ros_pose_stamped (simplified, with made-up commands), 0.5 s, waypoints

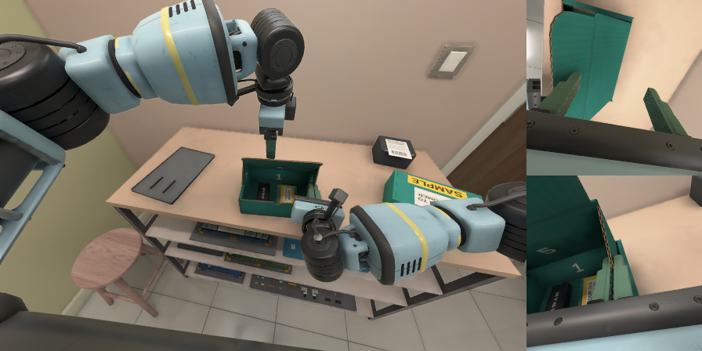R 531 -100 104, 97 -6 -23, -8 -100 -6, 2. L 571 22 235, 27 0 -96, 96 -1 27, 85. Base. Head 6 44. Camera 189 7 480, 71 7 -70, 10 -99 0
right_pose: {position: {x: 0.5313, y: -0.0997, z: 0.1040}, orientation: {x: -0.781, y: 0.050, z: -0.622, w: 0.001}}
right_gripper: {position: 0.0022}
left_pose: {position: {x: 0.5710, y: 0.0221, z: 0.2353}, orientation: {x: 0.705, y: 0.696, z: 0.096, w: 0.094}}
left_gripper: {position: 0.0849}
base: {forward: 0.0000, left: 0.0000, turn_left: 0.000}
head: {pan: 0.100, tilt: 0.774}

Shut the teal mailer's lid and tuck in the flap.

right_pose: {position: {x: 0.5315, y: -0.0992, z: 0.1041}, orientation: {x: -0.780, y: 0.050, z: -0.624, w: -0.001}}
right_gripper: {position: 0.0001}
left_pose: {position: {x: 0.5459, y: 0.0190, z: 0.1762}, orientation: {x: 0.701, y: 0.694, z: 0.115, w: 0.116}}
left_gripper: {position: 0.0777}
base: {forward: -0.0001, left: 0.0000, turn_left: 0.000}
head: {pan: 0.100, tilt: 0.772}
